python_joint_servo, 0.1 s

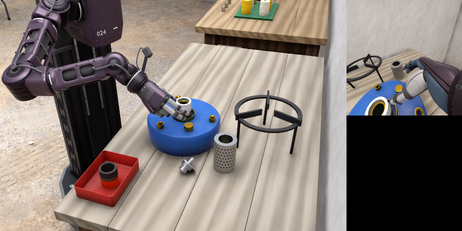R joints 58 52 -59 109 40 -53 100, 590 -128 945, 31 66 -68, 90 -43 0, 73, tips 13 -4 105, 20 82 106, 5 81 105, -9 35 53, -18 33 47. Torso joints 605. Base. Camera 1172 -723 1474, -59 58 -55, 72 70 -3
arm.servo_j([1.013, 0.900, -1.022, 1.895, 0.704, -0.925, 1.749])
arm.gripper.move(0.073)
arm.move_thumb(0.013, -0.004, 0.105)
arm.move_index(0.020, 0.082, 0.106)
arm.move_middle(0.005, 0.081, 0.105)
arm.move_ring(-0.009, 0.035, 0.053)
arm.move_little(-0.018, 0.033, 0.047)
torso.move(0.605)
base.move(0.000, 0.000, 0.000)

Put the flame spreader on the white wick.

arm.servo_j([1.013, 0.910, -1.037, 1.726, 0.737, -0.832, 1.675])
arm.move_thumb(0.013, -0.003, 0.105)
arm.move_index(0.020, 0.082, 0.105)
arm.move_ring(-0.009, 0.035, 0.055)
arm.move_little(-0.018, 0.034, 0.049)
torso.move(0.607)
